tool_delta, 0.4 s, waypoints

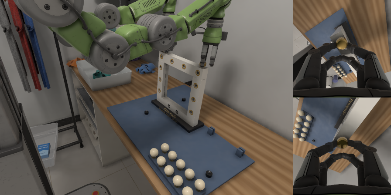R 265 257 749, 0 100 1, 39 -1 92, 19, tips 18 -16 145, 18 18 145, -18 4 141, -18 -5 140. L 108 258 960, 0 100 0, 100 0 3, 17, tips 19 15 145, 18 -18 145, -18 -4 140, -18 5 140. Base. Camera 1391, 1 50 87, 100 -2 0

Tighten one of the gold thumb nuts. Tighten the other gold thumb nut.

R498497498500500513485t500535479i499448457m500464470r500535471 L506498498500501514485t501463475i499553459m500537470r500463470 B500500500
